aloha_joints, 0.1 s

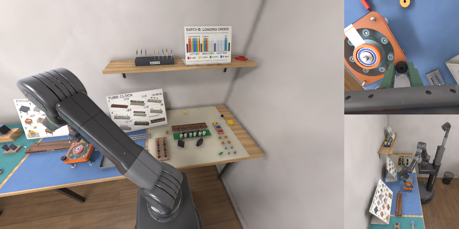R joints -57 50 72 0 58 -9, 432 447 110, 0 -1 -100, 92 -40 0, 26. Torso joints 495. Base. Head -9 41. Camera -85 -10 723, 74 -11 -66, -15 -99 0
[-0.990, 0.876, 1.253, -0.003, 1.017, -0.165, 0.24, 0.495, 0.000, 0.000, 0.000, -0.149, 0.722]

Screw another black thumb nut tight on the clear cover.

[-0.990, 0.878, 1.250, -0.005, 1.020, 0.184, 0.18, 0.495, 0.000, 0.000, 0.000, -0.149, 0.722]
